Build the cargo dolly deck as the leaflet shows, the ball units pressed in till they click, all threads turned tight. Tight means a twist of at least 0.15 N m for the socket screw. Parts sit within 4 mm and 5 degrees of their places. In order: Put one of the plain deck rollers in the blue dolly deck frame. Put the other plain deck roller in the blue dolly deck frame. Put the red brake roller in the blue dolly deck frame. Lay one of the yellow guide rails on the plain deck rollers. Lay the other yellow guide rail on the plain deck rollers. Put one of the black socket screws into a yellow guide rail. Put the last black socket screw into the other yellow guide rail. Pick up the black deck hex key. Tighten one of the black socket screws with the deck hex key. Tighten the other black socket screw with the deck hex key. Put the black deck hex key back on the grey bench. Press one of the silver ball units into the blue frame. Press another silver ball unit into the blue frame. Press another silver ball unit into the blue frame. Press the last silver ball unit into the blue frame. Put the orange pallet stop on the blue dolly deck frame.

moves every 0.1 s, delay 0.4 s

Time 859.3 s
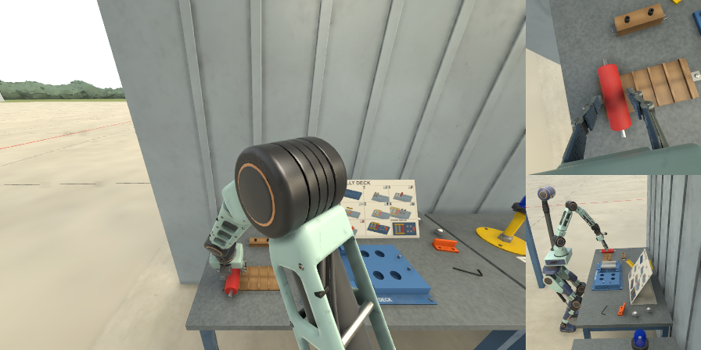C523 R472652370499592539600500502062e508521296

R500500500500500500460
R500500500500500500460
R500500500500500500460
R500500500500500500460
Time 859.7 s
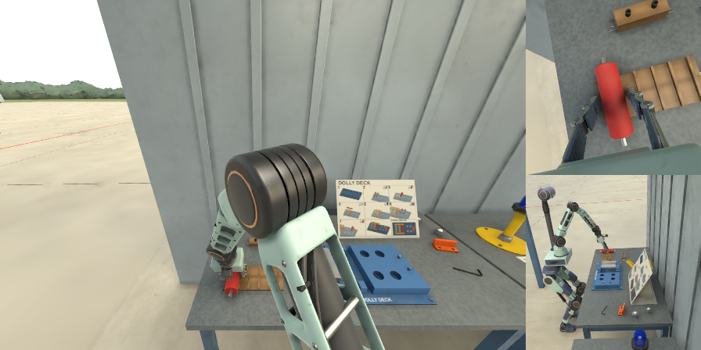C523 R472656371499592539600500502062e505523298

R500500500500500500490
R500500500500500500490
R500500500500500500490
hold
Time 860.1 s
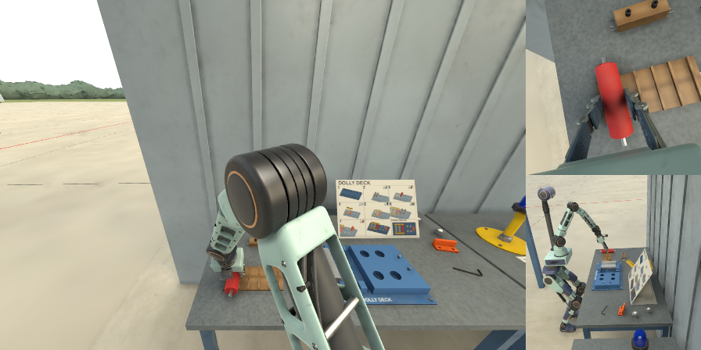C523 R472656371499592539600500502047e505523298

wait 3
R500486500
R501471500
R509460501
R520459501
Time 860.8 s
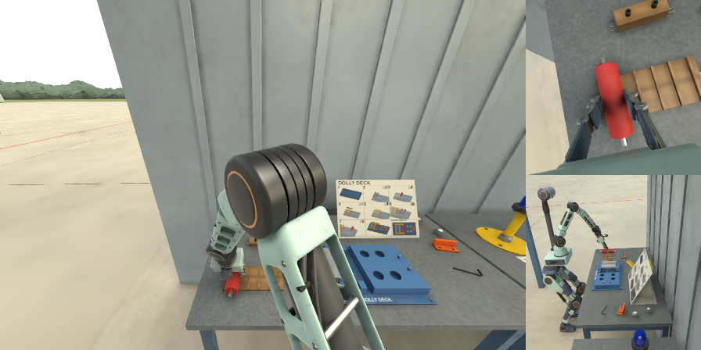C523 R472656371499592539600500502046e505523298

R534467502
R546479503
R551489504
R553493504
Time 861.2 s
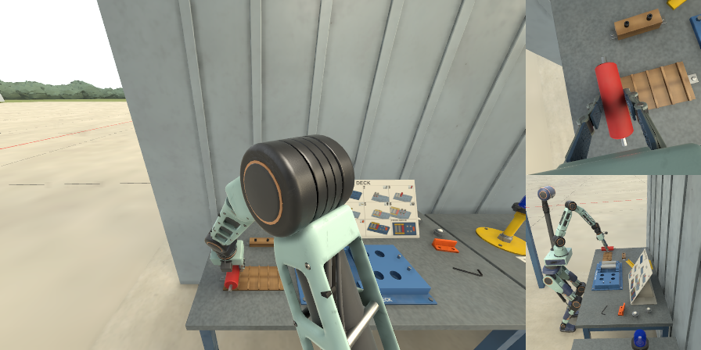C523 R474646371499592539600500502046e512519294

R552496504
R552497504501500499500
R552497503
R553498503
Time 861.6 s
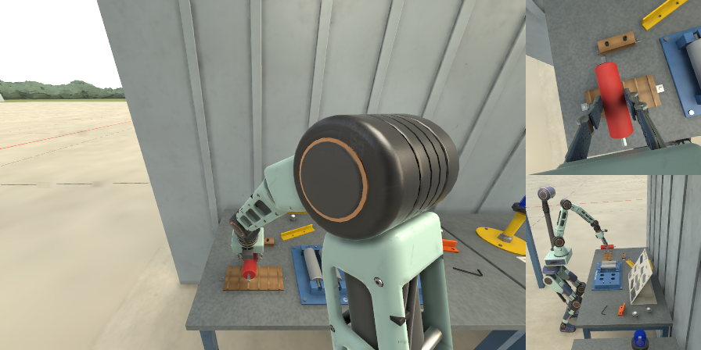C523 R492636372499592538600500502046e525513287

R553498504
R553499503
R552499503500501499500
R552500504
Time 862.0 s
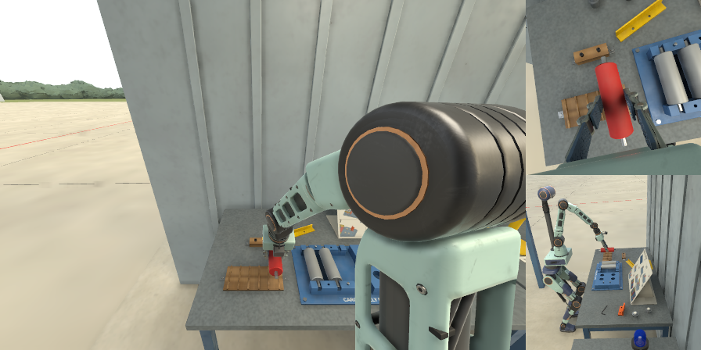C523 R515635374499592539600500503046e533511283

R552501504
R553502503
R552503502
R552505503501500499500
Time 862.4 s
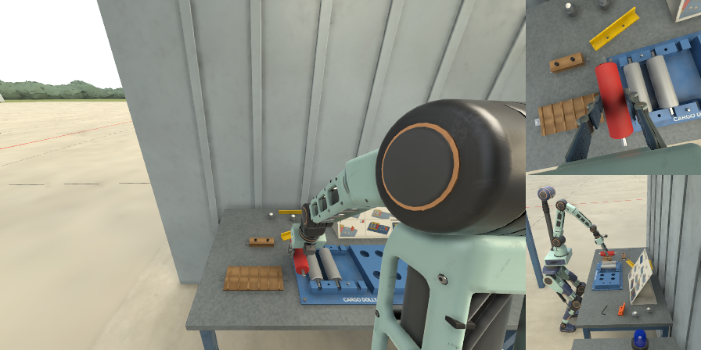C523 R538635376499592539600500502046e540511283

R551510504e531510509
R548515503
R540519502
R531519502
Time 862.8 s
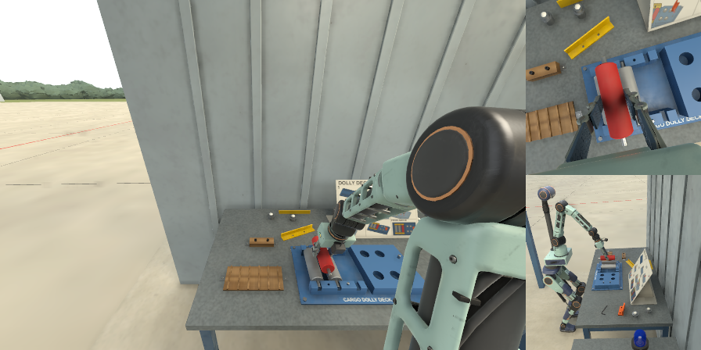C523 R562636378499592538600501502046e550513286

R517512501
R505503499
hold
hold
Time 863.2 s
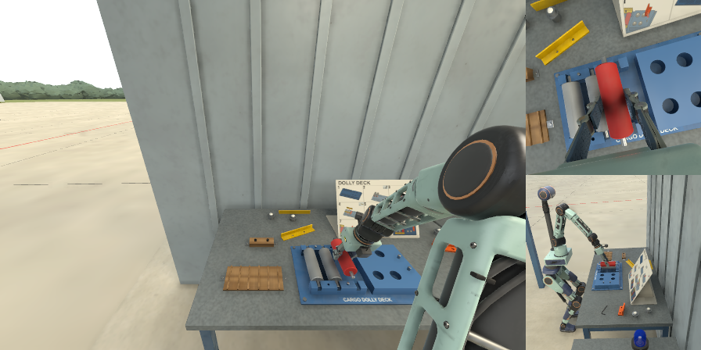C523 R582643379499592539600501502046e564518290

R500503500499500500500
R500507500
R499508500
R500508499500499500500
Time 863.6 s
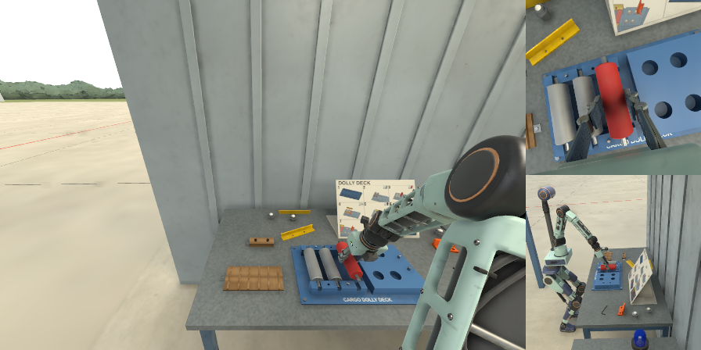C523 R587646380499592539600500502046e567520292

R500507499
R500506500
R500508500
R500511499
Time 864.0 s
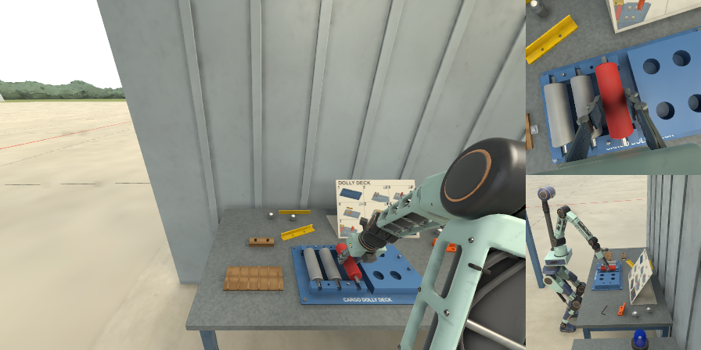C523 R587649380499592538600500502046e568521294

R500507499
hold
hold
R500500500500500500511
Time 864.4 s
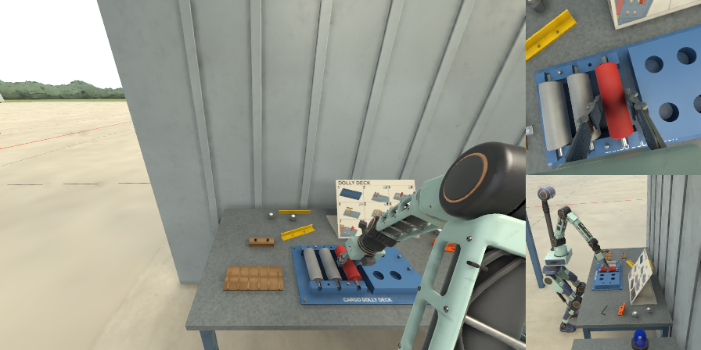C523 R587652380499592538600500503046e570523295

hold
hold
hold
R500493498
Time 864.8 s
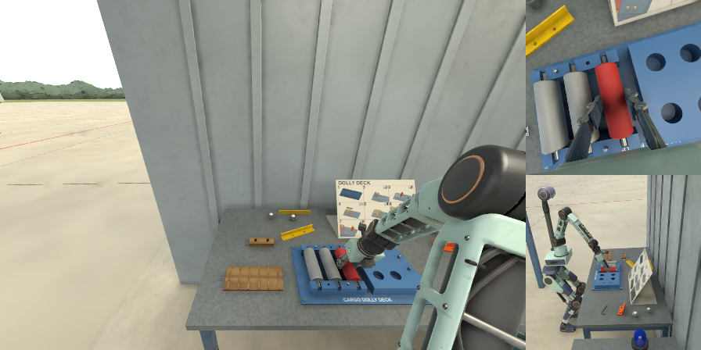C523 R587655380499592538600500503046e571524296

R500481496
R499470494500500500468
R499464493
R496470503499508501500
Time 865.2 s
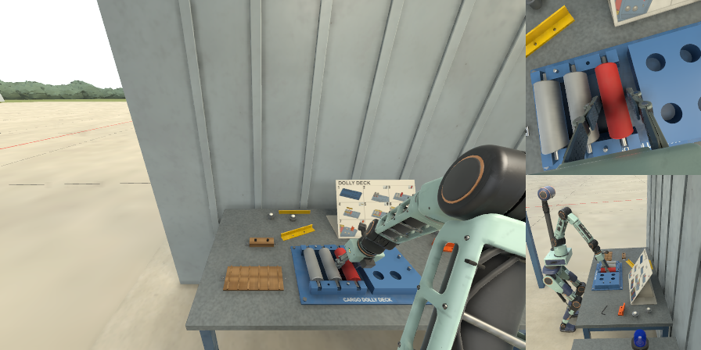C523 R587654380499592538600500503058e571524296

R491481519498520502500
R485491532497528502500
R483498537498532502500
R483502539500535501500
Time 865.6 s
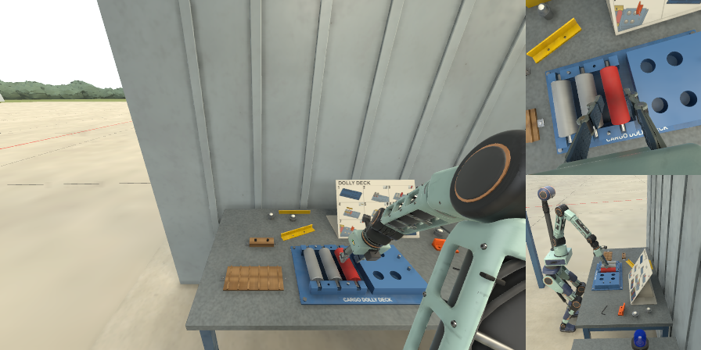C523 R587641377500592538600500501040e565518289

R482503542502537501500
R479502544503538500500
R479503545504539499500
R479504545506539498500
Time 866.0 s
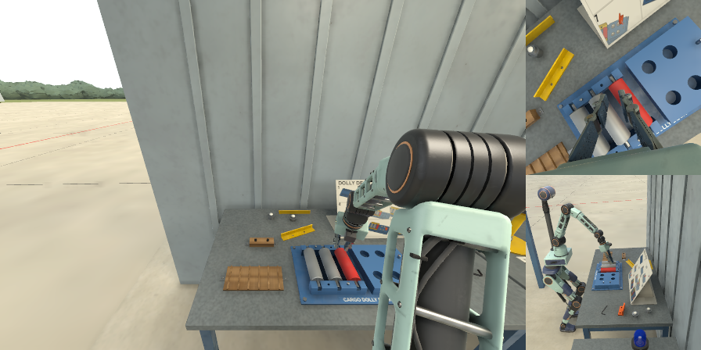C523 R580638391512594533591502459026e552518298

R479508545508539497500
R480511543510537497500
R482513540509531497500
R484513535507522497500
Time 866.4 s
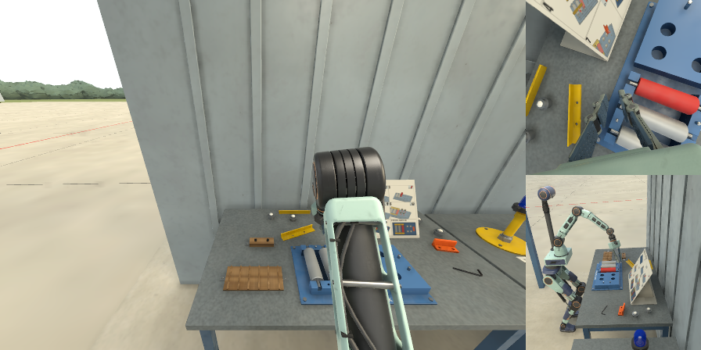C523 R572639410530592524554505416026e534528316

R490509522505511498500
R496503509503504499500
hold
hold
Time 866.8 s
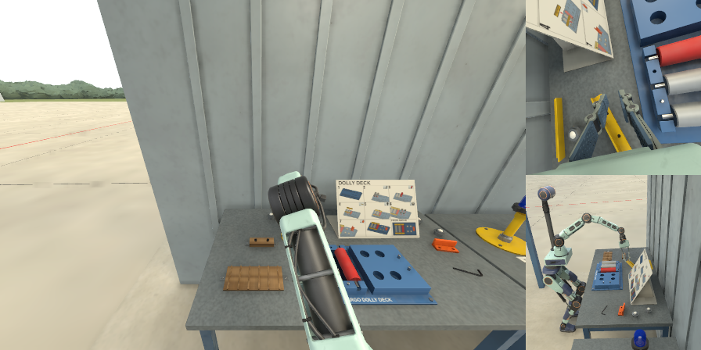C523 R563643427545588516507514401026e518550333

hold
B506502500
B517506501
B531510501
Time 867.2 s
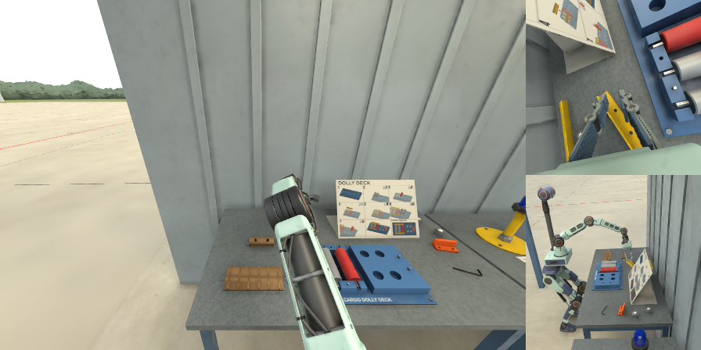C523 R561645431547587515500517402026e516559337

B543514501
B551517502
B556519502
B555519502
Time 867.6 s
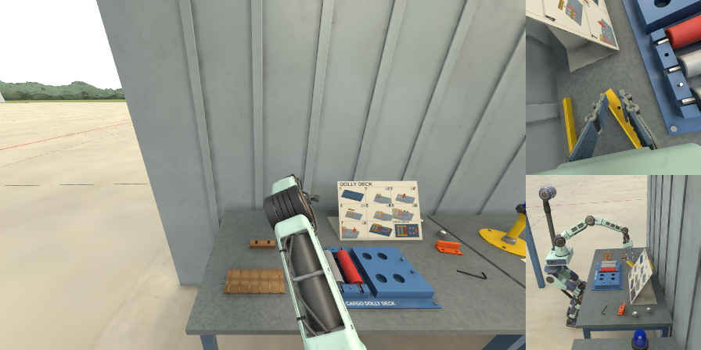C523 R561644432547587516501518402026e517558336

B550517501
R501499499 B542514501
B531510501
B517506501
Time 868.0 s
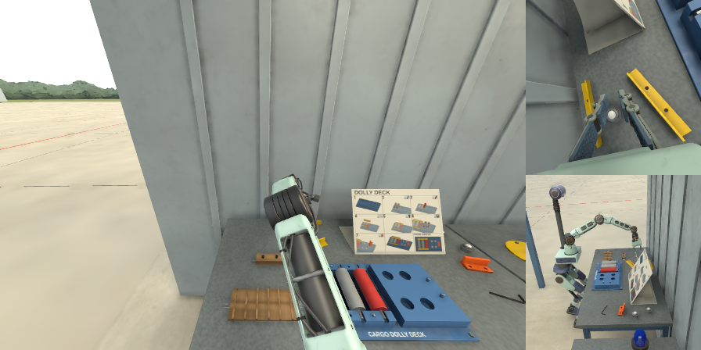C523 R561645431547587516501518402026e517558333

hold
hold
hold
hold
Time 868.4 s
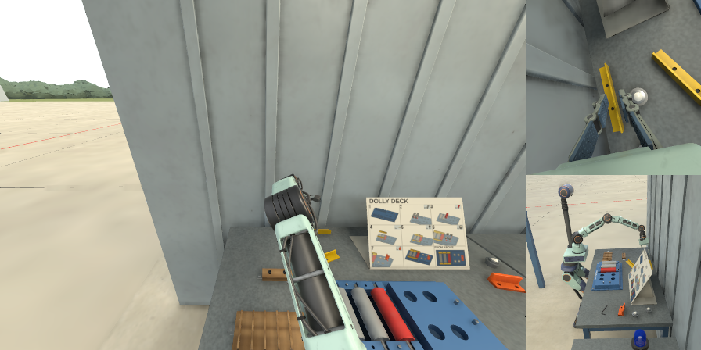C523 R561645431547587516501517401026e517558336

hold
hold
R502511502
R504522504
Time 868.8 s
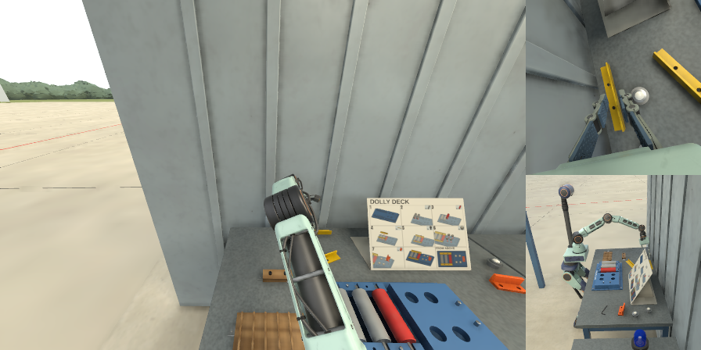C523 R561645431547587516501517402026e516558337

R505526504
R505522503
R504518502
R504515501
R502509500
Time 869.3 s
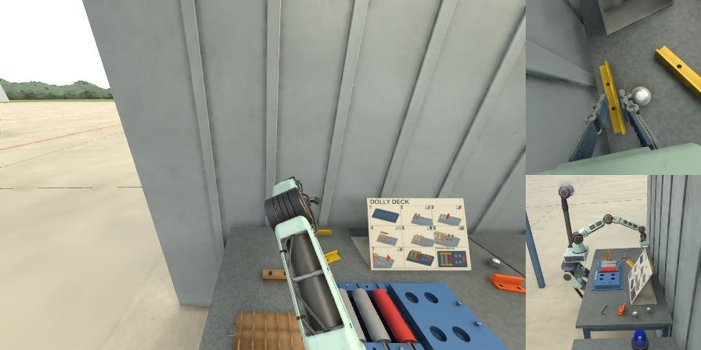C523 R562650432547587516501517402026e517561338

R501503500
hold
R500500500500500500474
hold
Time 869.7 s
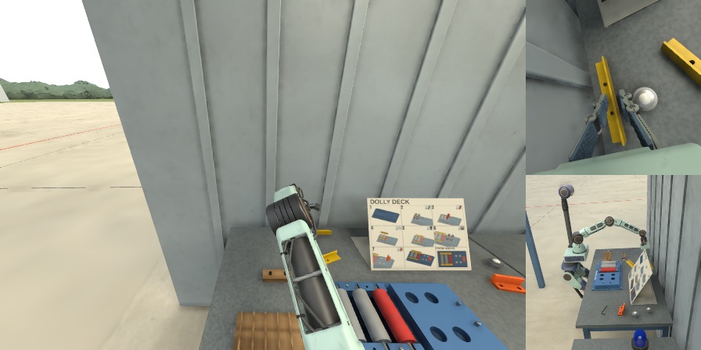C523 R564658433547587516501517402025e518566341

hold
hold
hold
hold
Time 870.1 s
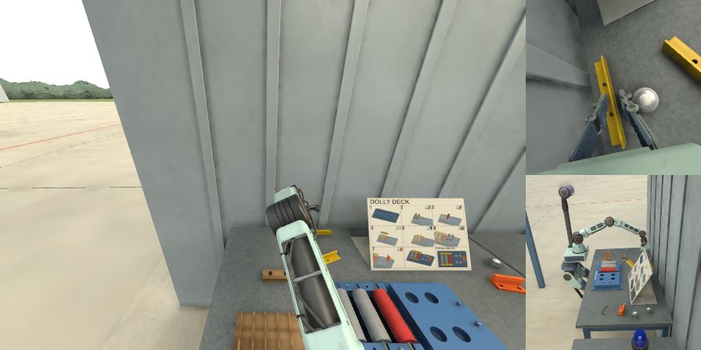C523 R564659433547587516501517402024e518566341

hold
hold
hold
hold
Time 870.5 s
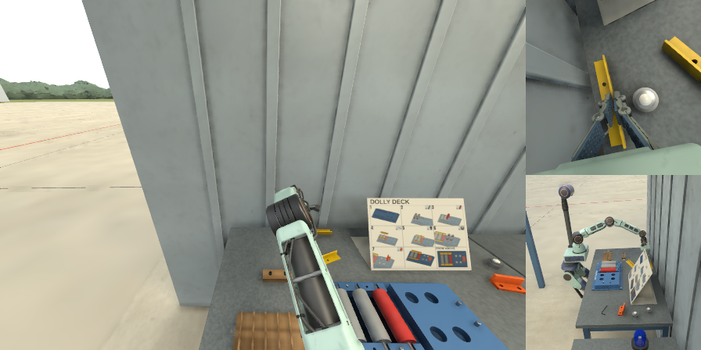C523 R564659433547587516501517402004e518566341

R500487500
R500473499
R501463494
R503463485499500500500
R506471470498500500500
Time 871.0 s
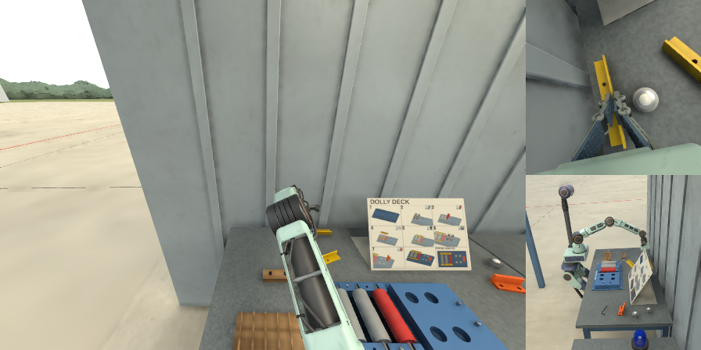C523 R564658433547587516501517402004e518566341

R508481457497500500500
R509490451496500500500
R509493450496500500500
R510494448496501499500
